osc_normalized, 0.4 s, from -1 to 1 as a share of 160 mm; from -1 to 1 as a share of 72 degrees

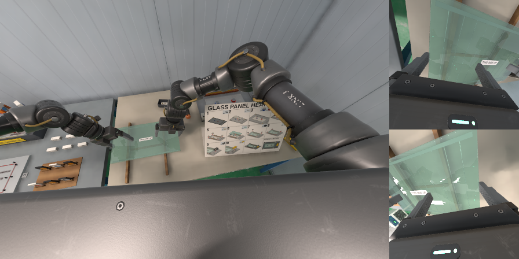R 449 118 933, -4 32 -94, 12 -94 -33, 110. L 415 357 933, 4 -32 -95, 13 -94 33, 110. Base. Camera 117 -3 1551, 49 -3 -87, -6 -100 0

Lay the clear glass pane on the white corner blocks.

[0.000, 0.000, 0.000, 0.000, 0.000, 0.000, -0.99, 0.000, 0.000, 0.000, 0.000, 0.000, 0.000, -1.00, 0.112, 0.000, -0.001]
